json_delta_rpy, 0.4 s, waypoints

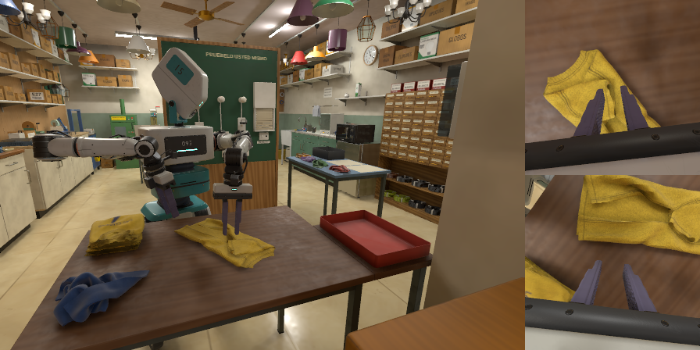R 391 -184 941, -3 26 -97, 99 14 1, 39. L 591 -56 900, 5 -12 -99, -39 -92 9, 30. Base. Camera 1298 -511 1306, -74 63 -24, 64 76 0

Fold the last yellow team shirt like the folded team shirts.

{"right": {"position": {"x": -31.5, "y": 20.7, "z": -21.4}, "rotation": {"roll": -2.5, "pitch": -0.3, "yaw": 0.0}}, "left": {"position": {"x": -102.4, "y": 27.3, "z": -6.6}, "rotation": {"roll": 1.0, "pitch": -1.8, "yaw": -21.6}, "grip": 0.26}}
